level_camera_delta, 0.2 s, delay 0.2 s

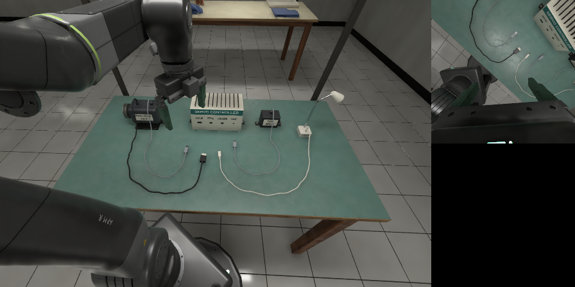R -81 333 391, 0 100 0, 66 0 75, 110. Camera 1511, 0 76 65, 100 0 0

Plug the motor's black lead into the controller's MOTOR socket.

R500508500
